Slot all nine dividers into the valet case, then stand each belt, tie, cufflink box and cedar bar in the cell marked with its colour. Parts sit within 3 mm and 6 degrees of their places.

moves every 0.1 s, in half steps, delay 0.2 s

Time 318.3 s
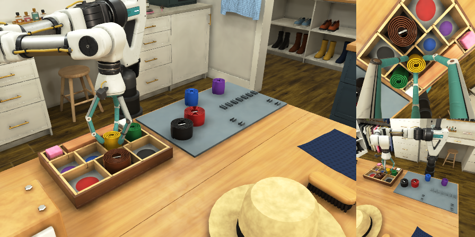C529 R451623436494600492417500555047t500471699i527515699m475515698e368556456

Rt500504499i494497499m505497499
R500500503t500501500i500500501m500501500
Rt500499500i501500500m499501500
Rt500498500i501500500m499501500
Rt500498500i501501499m499500500
Rt500497500i502501500m498501500
Rt500494500i505503500m494503501
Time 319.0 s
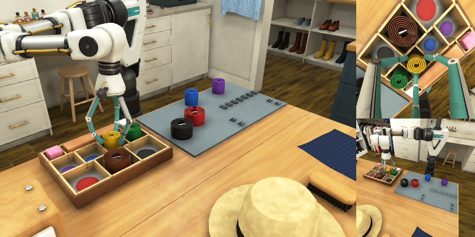C529 R451623436494600492417500555051t500469699i529516699m473517698e368556456

Rt500494501m493503501
Rm496502501
Ri501501501
Rt500499500
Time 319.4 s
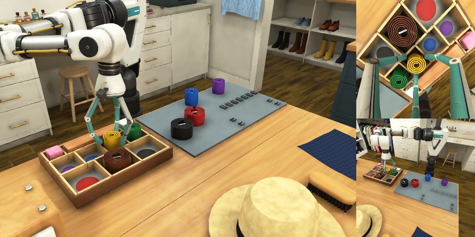C529 R451623436494600492417500555060t500464699i532518699m469519699e368556456

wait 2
R500494503
R500482503i500501500
R500460503
R509440515
R522424533
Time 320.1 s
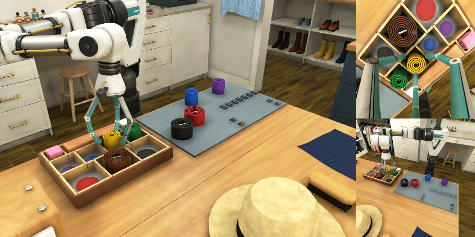C529 R451622436494600492417500555066t500460700i534519700m466520699e368556456

R544428557
R563446581500498500500
R576468596
R580482605
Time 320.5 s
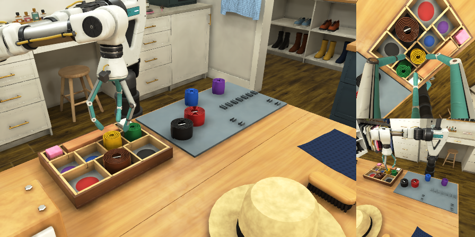C529 R455611440495600492417500555066t500460700i534520700m466520699e372555454

R581490606
R581494606
R581498606
R581498606
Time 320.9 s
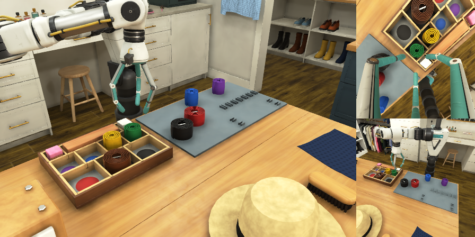C529 R469607458495599491416500555066t500460700i534520700m466520699e388551447

R581498606
R583498607
R583498607
R581498606
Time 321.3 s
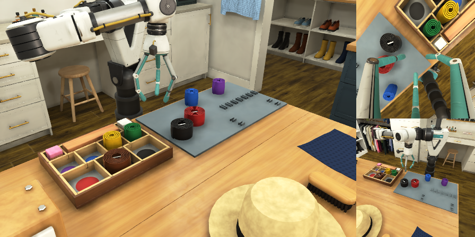C529 R483607476494599491416500555066t500460700i534520700m466520699e410549443

R581500606
R580502607
R578510603
R573520597
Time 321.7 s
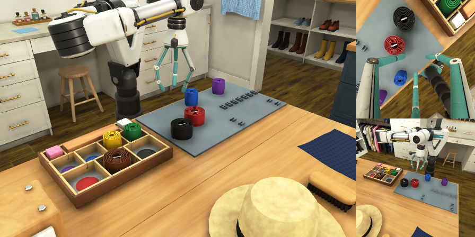C529 R496607493494599491416500555066t500460700i534520700m466520699e436547445

R559530580e574444535
R538540552e539448525
R517534524
R504522508
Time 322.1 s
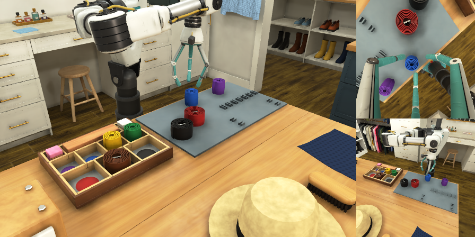C529 R512610513494599492416499554066t500460700i534520700m466520699e458545452

R502508501
hold
R499498504
hold
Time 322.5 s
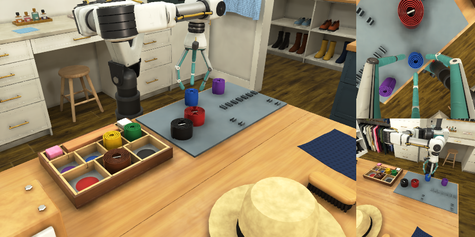C529 R514615515494599492416500555066t500460700i534520700m466520699e461541454

hold
hold
R499514504
R499530504
R499542504
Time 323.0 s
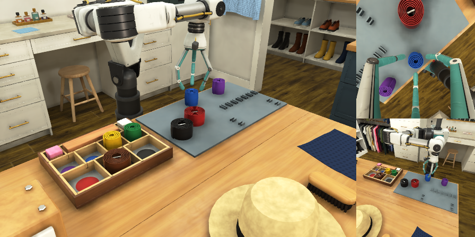C529 R514615515495600492416500555066t500460700i534520700m466520699e461541454

R499538504
R497526503
hold
hold
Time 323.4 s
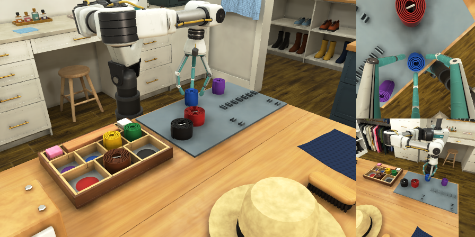C529 R514622516494600492416500555066t500460700i534520700m466520699e461544454

R500498503
hold
Rt500503500i497498500m502499500
Rt500505500i496497500m504498500
Rt500505500i495497500m504498500
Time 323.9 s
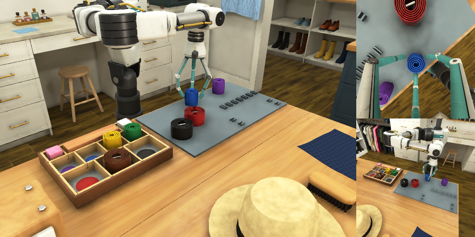C529 R514623516495600492416500555066t500461700i534520700m466520699e461545454

Rt500505500i496497500m504497500
Rt500501500i498499500m501499500
Rt500505499i493496498m506496499
Rt500509498i488493497m511494498
Rt500512497i486491496m514492496
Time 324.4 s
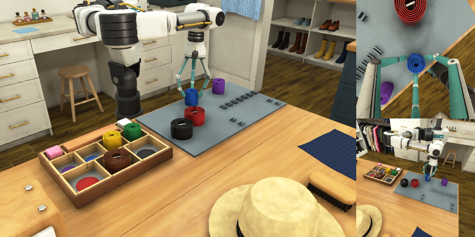C529 R514623516495600492416500555054t500466700i529517700m471517699e461545454

Rm513493497
Rt500510498
hold
Rt500509498m511493497
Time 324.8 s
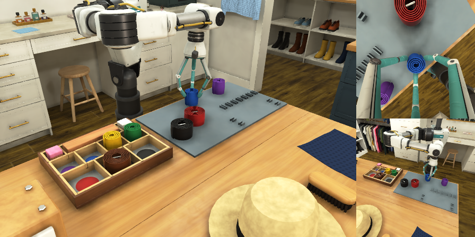C529 R514623516495600492416500555050t500469699i527516699m473516699e461545454

Rt500508498i488493497
Ri489493497m510494497
R499494502i488493497
R499476502t500508499i488492497m511493497
R497450500
R493420496i488492497
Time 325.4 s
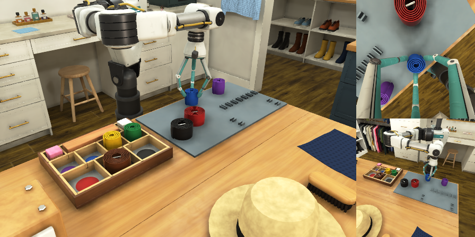C529 R514623516495600492416500555049t500469698i526516699m473515699e461545454

R485398487t500509498
R470390470m511494497
R454396452
R439416432e398472470
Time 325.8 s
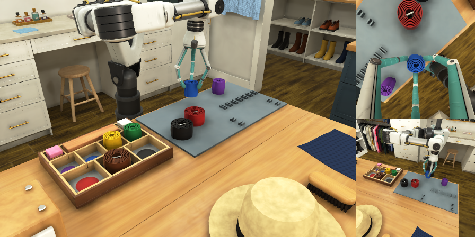C529 R513611514495600492416500555048t500469699i526515699m474515699e459540453

R427438419
R420464408
R415480404
R414492403
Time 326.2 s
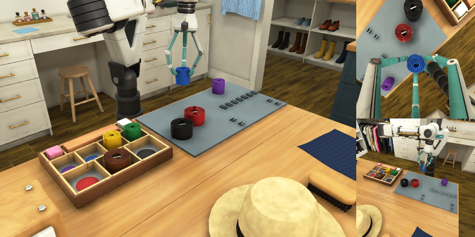C529 R503596503495600492416500555048t500469699i526515699m474515698e443534448

R414496403
R415498404
R415498404e366534506
R415498404e371530515
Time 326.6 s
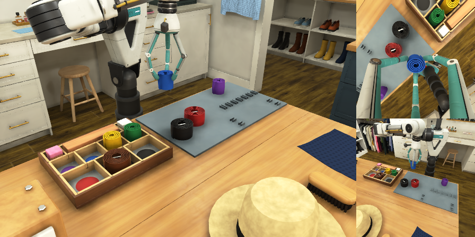C529 R488593484495600492416500554047t500470698i526515699m474515698e419539444

R414496403
R414498403
R415498402
R414498403
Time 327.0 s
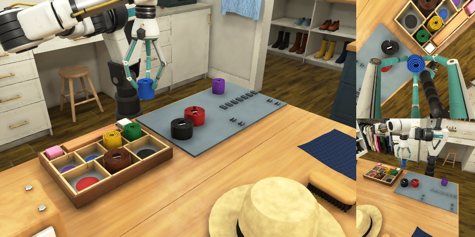C529 R473593466495600492416500554047t500470698i526515699m474515698e396545446

R414496403
R415500404
R415504404
R417516406
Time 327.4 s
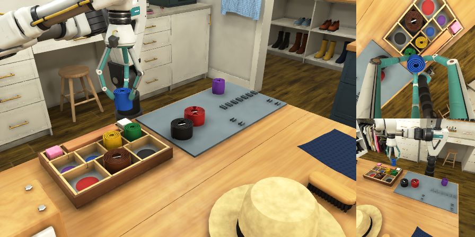C529 R458593448495600493416500555047t500470698i526515699m474515698e378551451

R420530411i489491497m511495498
R439556432
R460578457
R482580480
